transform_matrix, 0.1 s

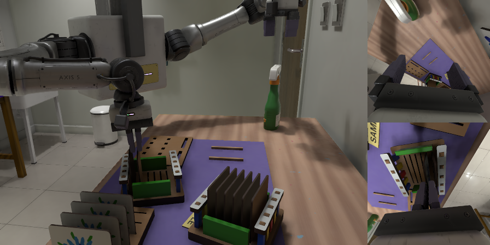R 415 -211 137, 3 5 -100, -51 -86 -6, 6. L 450 340 378, 0 0 -100, 95 -31 0, 94. Base. Camera 991 -546 413, -72 61 -32, 66 75 -3
right matrix: 0.862 -0.506 0.031 0.415 -0.507 -0.861 0.046 -0.211 0.003 -0.055 -0.998 0.137; gripper: 0.006
left matrix: 0.310 0.951 0.002 0.450 0.951 -0.310 0.002 0.340 0.003 0.001 -1.000 0.378; gripper: 0.094
base: 0.000 0.000 0.000

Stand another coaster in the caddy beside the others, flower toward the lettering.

right matrix: 0.931 -0.364 0.023 0.431 -0.365 -0.930 0.041 -0.230 0.007 -0.047 -0.999 0.142; gripper: 0.018
